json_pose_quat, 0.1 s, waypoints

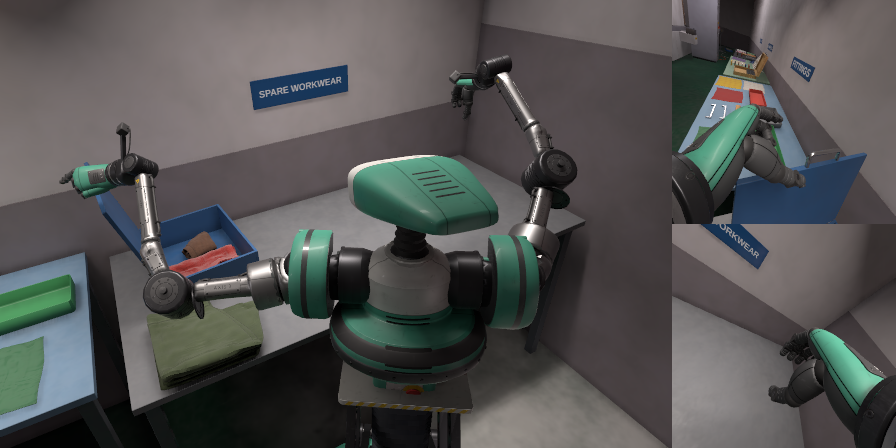R 674 -170 536, 25 4 -97, 92 30 25, 52, tips 15 13 124, 21 80 125, 4 81 125, -13 81 122, -27 83 109. L 263 840 488, 60 61 -52, 62 -77 -18, 64, tips 16 6 124, 19 -105 124, 6 -41 75, -10 -38 68, -21 -38 62. Base. Camera -696 46 1003, 83 12 -55, 11 -99 -4
{"right": {"position": [0.674, -0.170, 0.536], "rotation": [0.090, 0.584, 0.802, 0.093], "gripper": 0.052, "thumb": [0.015, 0.013, 0.124], "index": [0.021, 0.080, 0.125], "middle": [0.004, 0.081, 0.125], "ring": [-0.013, 0.081, 0.122], "little": [-0.027, 0.083, 0.109]}, "left": {"position": [0.263, 0.840, 0.488], "rotation": [0.234, -0.835, -0.249, -0.432], "gripper": 0.064, "thumb": [0.016, 0.006, 0.124], "index": [0.019, -0.105, 0.124], "middle": [0.006, -0.041, 0.075], "ring": [-0.010, -0.038, 0.068], "little": [-0.021, -0.038, 0.062]}, "base": [0.000, 0.000, 0.000]}

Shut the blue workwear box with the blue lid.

{"right": {"position": [0.674, -0.171, 0.537], "gripper": 0.051, "thumb": [0.015, 0.014, 0.125], "ring": [-0.012, 0.080, 0.122]}, "left": {"position": [0.264, 0.840, 0.488], "rotation": [0.232, -0.835, -0.246, -0.433], "gripper": 0.048, "thumb": [0.019, -0.010, 0.125], "index": [0.022, -0.101, 0.125], "middle": [0.005, -0.044, 0.083], "ring": [-0.011, -0.040, 0.075], "little": [-0.022, -0.039, 0.068]}}
